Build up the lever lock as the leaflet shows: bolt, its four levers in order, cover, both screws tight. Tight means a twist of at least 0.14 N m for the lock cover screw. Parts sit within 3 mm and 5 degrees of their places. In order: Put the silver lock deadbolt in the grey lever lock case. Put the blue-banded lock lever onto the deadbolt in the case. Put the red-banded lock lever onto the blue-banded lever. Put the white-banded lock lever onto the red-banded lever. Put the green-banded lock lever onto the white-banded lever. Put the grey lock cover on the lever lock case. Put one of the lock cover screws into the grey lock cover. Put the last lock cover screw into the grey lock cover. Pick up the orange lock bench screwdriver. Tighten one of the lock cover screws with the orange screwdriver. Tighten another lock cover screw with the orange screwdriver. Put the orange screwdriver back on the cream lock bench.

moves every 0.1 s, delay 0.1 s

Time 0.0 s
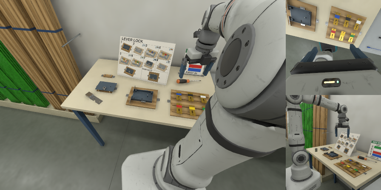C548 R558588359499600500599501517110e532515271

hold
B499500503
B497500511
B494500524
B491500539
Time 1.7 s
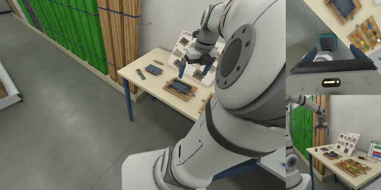C548 R557588359499600500598501518110e531515273

B481497590
R506499497 B482496579
B488501564
B490499553
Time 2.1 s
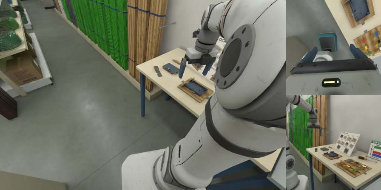C548 R558588359499600500598501518110e532515272

R502501500500501500500 B493497539
R505500498 B497498526
B503498519
B512498523
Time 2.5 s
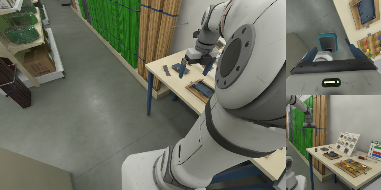C548 R558588359499600500599501517110e533515271

B522498536
B531499552
B539500569
B546502583
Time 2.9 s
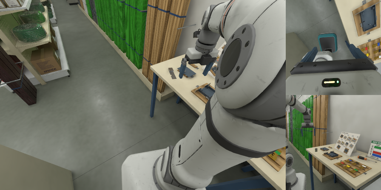C548 R558588359499600500599501517110e533515269

R498500501 B551503594
B552503601
B551505604
B550509598
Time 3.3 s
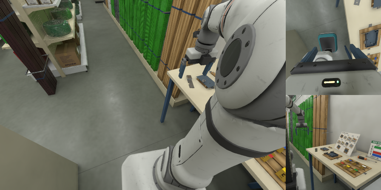C548 R558588359499600500599501517110e532515268

B544508586
B535508575
B528511551
R498500500 B517513522
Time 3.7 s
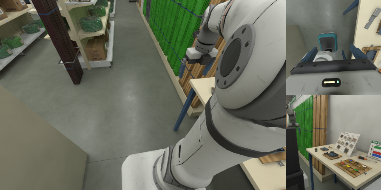C548 R558588359499600500599501517110e531515271

R501500499 B506513504
R505499496 B502514491
B502514484
B503514474
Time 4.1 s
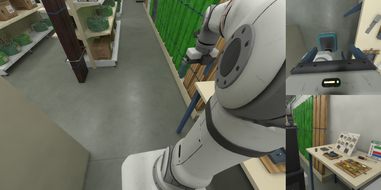C548 R559588359499600500599501517110e532515272

B505514463
R500499498 B507514453
B508513441
B509513427
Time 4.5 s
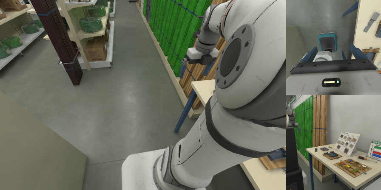C548 R559588359499600500599501517110e532515271

B511513415
R501500500 B512512403
B513512391
R501500499500501500500 B513511384
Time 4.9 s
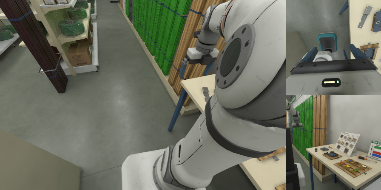C549 R559588358499600500599501517110e532515270

B515510375
B514509366
B513509361
B515506360
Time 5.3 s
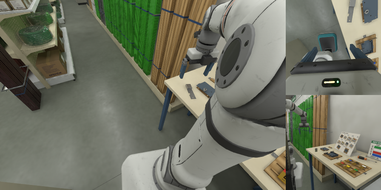C549 R559588358499600499599501516110e532515270

B517504360
R503502504 B513508362
B512506362
B516499376
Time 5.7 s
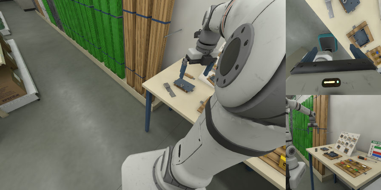C548 R559587359499600500599501516110e533515271

B514501378
B512504381
B515498392
B516495399
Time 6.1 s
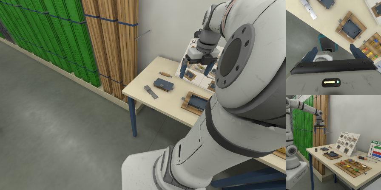C548 R560587359500600501599500516110e534514272

R503503505 B513500405
B514497408
B514494418
B509498427
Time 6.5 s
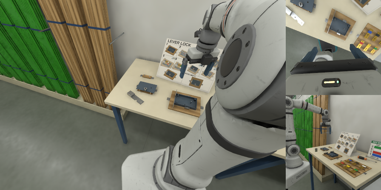C548 R559588358499600500599501516110e532515270

R495497494 B507497434
B507493449
B505494455
R498499499500499500500 B503494462
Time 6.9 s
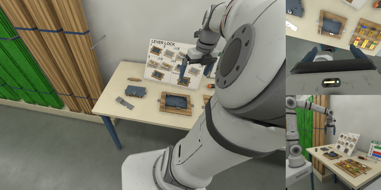C549 R559589358499600499599501516110e531515269

B503492475
hold
R499501500
hold
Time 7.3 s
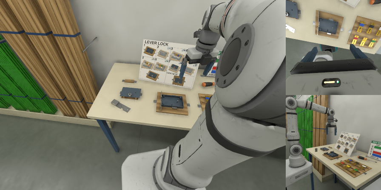C549 R559588358499600500599501517110e532515271

hold
hold
hold
hold
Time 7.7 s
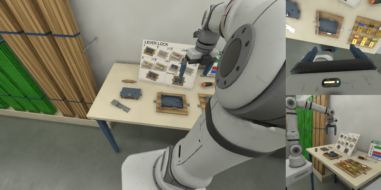C548 R558588358499600500599501517110e532515271

hold
R495502500500499500460 B500500500
R488506501500497500460
R477512503500494500460
R467516502500492500460
